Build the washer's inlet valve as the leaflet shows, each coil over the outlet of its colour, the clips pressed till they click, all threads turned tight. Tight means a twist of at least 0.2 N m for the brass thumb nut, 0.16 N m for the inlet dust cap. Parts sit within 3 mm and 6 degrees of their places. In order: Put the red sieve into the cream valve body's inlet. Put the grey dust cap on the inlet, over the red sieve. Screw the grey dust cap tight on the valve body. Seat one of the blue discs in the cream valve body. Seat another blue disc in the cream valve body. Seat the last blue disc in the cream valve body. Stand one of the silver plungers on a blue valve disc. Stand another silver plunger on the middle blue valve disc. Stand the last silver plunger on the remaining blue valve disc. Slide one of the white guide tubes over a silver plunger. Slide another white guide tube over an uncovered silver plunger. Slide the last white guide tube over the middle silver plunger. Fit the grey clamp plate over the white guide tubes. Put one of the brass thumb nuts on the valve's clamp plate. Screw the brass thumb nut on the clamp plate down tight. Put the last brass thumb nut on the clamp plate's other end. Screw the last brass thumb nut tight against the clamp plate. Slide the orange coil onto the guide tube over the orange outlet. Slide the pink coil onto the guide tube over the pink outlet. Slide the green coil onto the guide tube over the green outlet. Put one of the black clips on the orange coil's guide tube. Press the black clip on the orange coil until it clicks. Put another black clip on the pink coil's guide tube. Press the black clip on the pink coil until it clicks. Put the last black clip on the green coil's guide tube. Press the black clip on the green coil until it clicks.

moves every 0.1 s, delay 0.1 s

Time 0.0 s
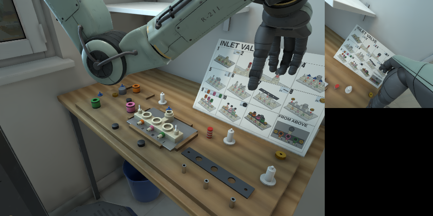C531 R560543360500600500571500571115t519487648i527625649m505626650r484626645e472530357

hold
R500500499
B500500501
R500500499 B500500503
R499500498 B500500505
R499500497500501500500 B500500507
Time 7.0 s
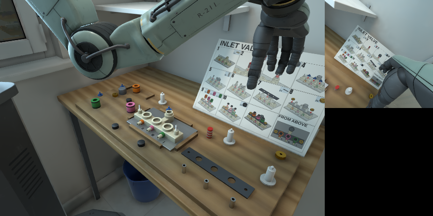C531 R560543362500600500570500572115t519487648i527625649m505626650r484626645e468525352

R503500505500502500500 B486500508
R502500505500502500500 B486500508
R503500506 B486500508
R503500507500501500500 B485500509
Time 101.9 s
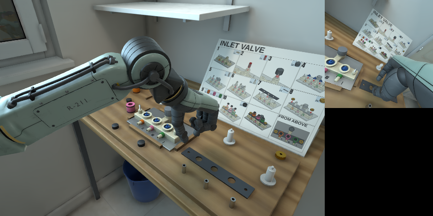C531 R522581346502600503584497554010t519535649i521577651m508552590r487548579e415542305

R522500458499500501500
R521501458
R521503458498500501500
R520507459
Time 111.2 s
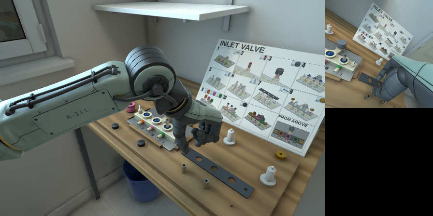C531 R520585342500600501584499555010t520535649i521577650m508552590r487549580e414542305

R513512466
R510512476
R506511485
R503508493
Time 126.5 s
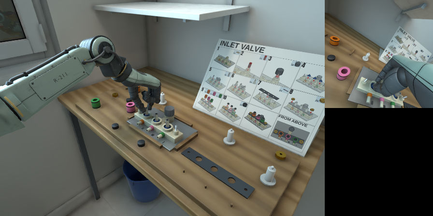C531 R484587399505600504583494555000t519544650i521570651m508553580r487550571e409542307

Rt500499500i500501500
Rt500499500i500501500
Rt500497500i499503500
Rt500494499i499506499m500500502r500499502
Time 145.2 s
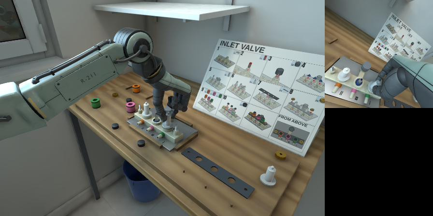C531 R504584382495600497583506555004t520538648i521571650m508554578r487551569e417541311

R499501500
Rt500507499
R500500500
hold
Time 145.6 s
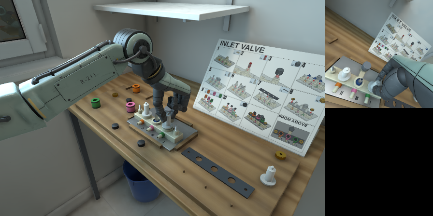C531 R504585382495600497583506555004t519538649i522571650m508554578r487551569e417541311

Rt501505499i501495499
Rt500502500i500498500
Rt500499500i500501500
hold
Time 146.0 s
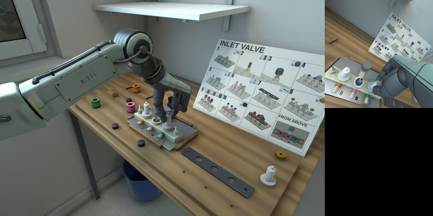C531 R504585382495600497583506555006t519537649i521572651m508554578r487551569e417541311

Rt501499499
Ri500501500
Rt500497500i499503500
Rt500494500i499508499m500500502r500499503
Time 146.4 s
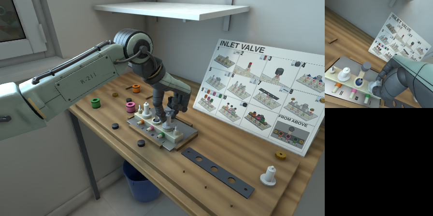C531 R504585382495600497583506555009t520535649i521574650m508554578r487551569e417541311

Rr500499506
Rt500498500i499505500m500497506r500499507
Rm500499505r500499506
Rr500499504
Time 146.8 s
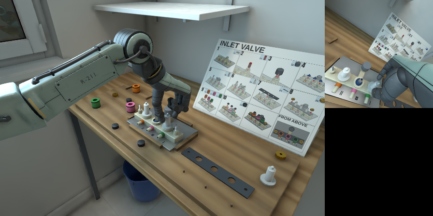C531 R504585382495600497583506555015t520531649i520581650m508552583r487549577e417541311

R500498500m500500503
R501495499m500500503
R505490495r500500501
R511488490m500500503
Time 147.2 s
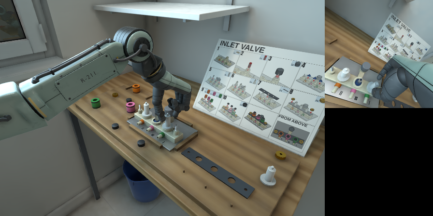C531 R506582380495600497583506555015t520532649i520581650m508552587r487549579e418541311

R521491483501500499500
R531494475m500501502
R535498471
R535501471
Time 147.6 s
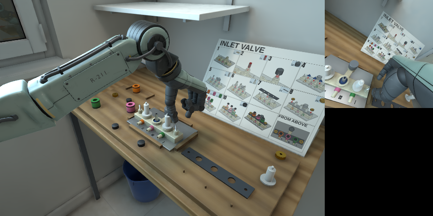C531 R520580370496600498583504556016t520532649i520581650m508552589r487549580e423540312

R535502471500500499500
R535502470
R534502470500500498500
R535501471
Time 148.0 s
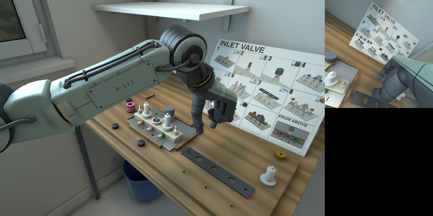C531 R534581359497600499583503556016t520532649i520581650m508553589r487549580e433538312

R535502471
R535503471500500499500
R535503471
R534502471500500498500
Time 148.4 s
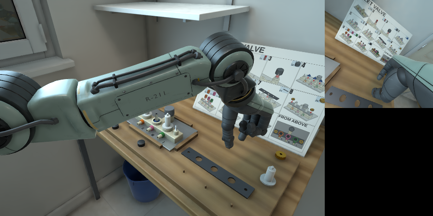C531 R552582345498600499583502556016t520532649i520581650m508553589r487549580e445534310

R531503473
R528504475501501499500
R521505482
R513505489500500498500
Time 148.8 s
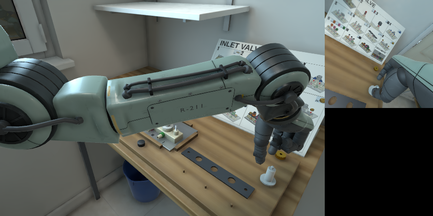C531 R563584336498600500583501556016t520532649i520581650m508553589r487549580e456529307

R506504494
R502502498
hold
hold
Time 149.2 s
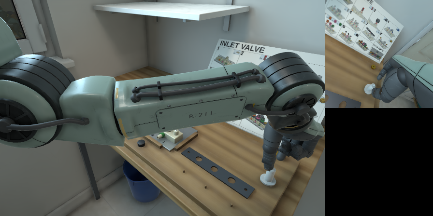C531 R565585334500600500583500556016t520532649i520581650m508553589r487549580e457529307

hold
R500500500
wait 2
R500503500
R501508500
R501514500
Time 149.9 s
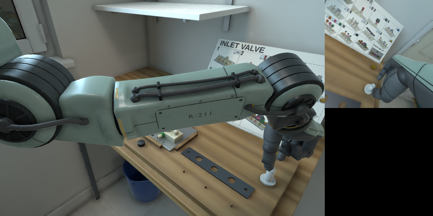C531 R565586334500600500583500556016t520532649i520581650m508553589r487549580e457529307

R500518500
R499516500
R499511500t500501500i500498500
Rt500505500i501495500
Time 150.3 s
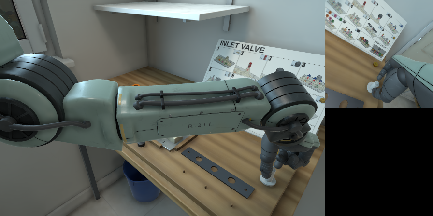C531 R565593334500600500583500556016t520532649i520581650m508553589r487549580e458528307

R500501500i501495500
Rt500504500i501495500
Rt500504500i500495500
Rt500504500i500495500
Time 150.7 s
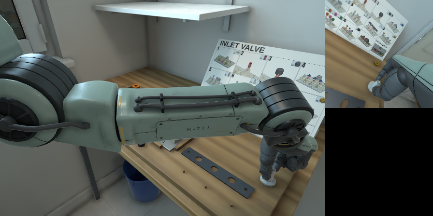C531 R565594334500600500583500556008t520537649i521575650m508553589r487549580e458528307

Rt500504500i501495500
Rt500501499i500498499
Rt500505498i501494498m500500498r500500498
R500499500t501506498m500500496r500500496
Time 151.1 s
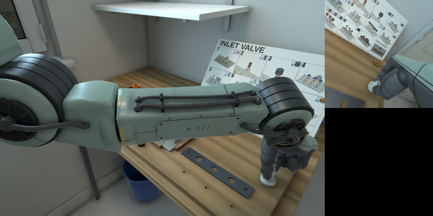C531 R565594334500600500583500556005t520538649i521572650m508553589r487549580e458528307

R500496500
R500492500m500500496r500500497
R498486502m500500496r500500497
R495481504500500501500m500500496r500500497
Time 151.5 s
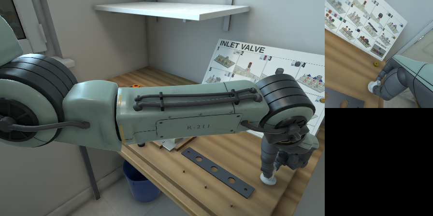C531 R565590335500600500583500556004t520539648i521571650m508553583r487549575e457529307

R487476511m500500496r500500497
R478473519m500500496r500501497
R469476527499500501500
R463481533
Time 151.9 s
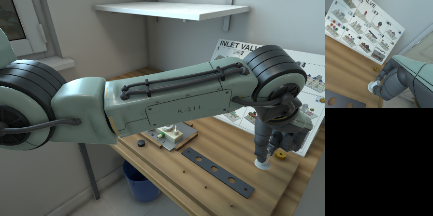C531 R558580341500600500583500556004t520539648i521571650m509553579r487549571e449533309

R460486535r500501498
R459489535500500502500
R459490535
R460491535
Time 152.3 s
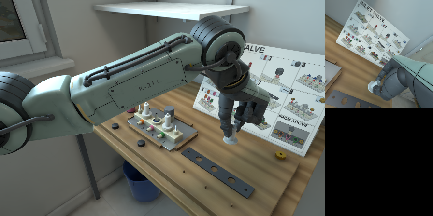C531 R539574355499600499583501555004t520539648i521571650m509553578r487551569e436537312

R460491536
R459490536499499502500
R459490535
R460490535500500502500
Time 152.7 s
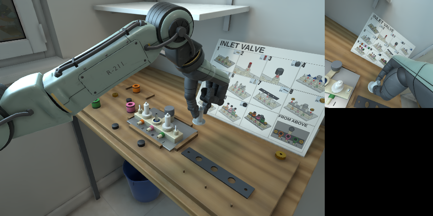C531 R518569372498600498583503556004t520539648i521571650m509553578r487551569e426540314

R460491535
R460493535
R465499531
R471505525500500502500
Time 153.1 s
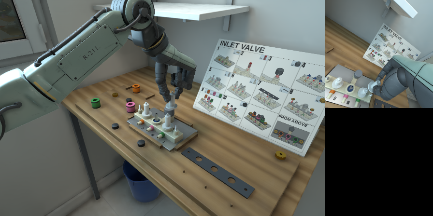C531 R501566386497600498583504555004t520539648i521571650m509553578r487551569e420541315

R481510516
R491512509500499501500
R497509503
R499504500
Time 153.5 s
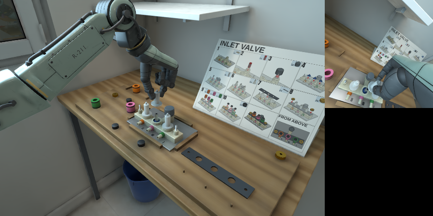C531 R495570391496600497583505556004t520539648i521571650m509553578r487551569e418541314

R500502500
hold
R500500500
hold
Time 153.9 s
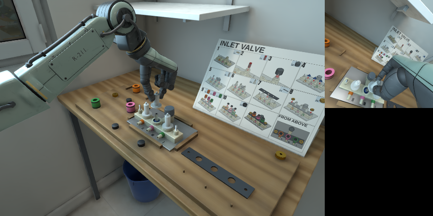C531 R495571391496600497583505556004t520539648i521571650m509553578r487551569e418541314

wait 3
R500506499
R500513499
R499514499
R500511500
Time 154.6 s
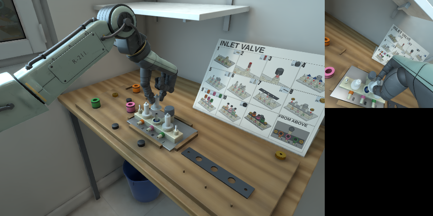C531 R495575391496600497583505556004t520539648i521571650m509553578r487551569e417541313

R500509500
R500507500
R500509500
R500511500
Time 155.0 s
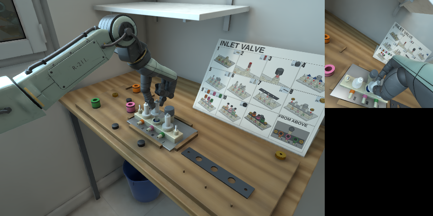C531 R495579391496600497583505556004t520539648i521571650m509553578r487551569e416541312

R499510500
R499508500
R499506500
R500504499
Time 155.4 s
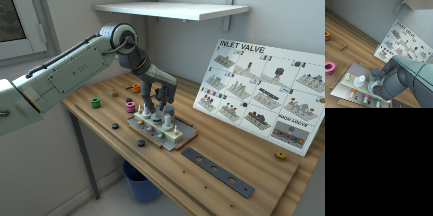C531 R494583391496600497583505556004t520539648i521571650m509553578r487551569e415541312

R500503500
hold
R501501501
R502500501t502506499
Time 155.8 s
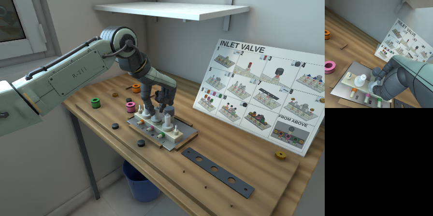C531 R494584391496600497583505556004t520539648i521571650m509553578r487551569e415541312

R502501501
R500502500
hold
hold
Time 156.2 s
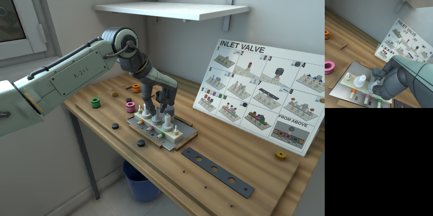C531 R495585391496600497583505556004t521539648i521571650m509553578r487551569e415541312

hold
Rt500503499i500497499
Rt500499500i500499500
Ri500501500
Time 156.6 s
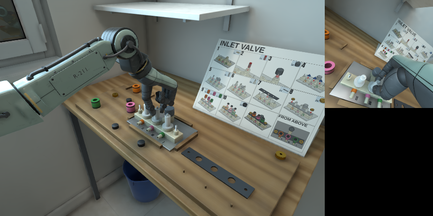C531 R495585391496600497583505556005t520538649i521572650m509553578r487551569e415541312

hold
Rt500499500i500501500
Ri500502500
Rt500495500i499505500m500500501r500500501
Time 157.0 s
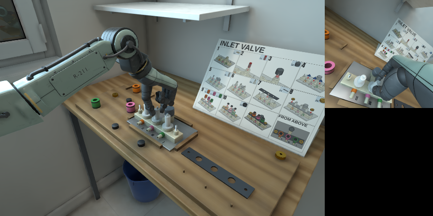C531 R495585391496600497583505556007t520537649i521574650m509553578r487551569e415541312

Rt500494500i499507500m500500502r500498505
Rm500497505r500498507
Rt499498500m499499508r500499507
Rr500500505
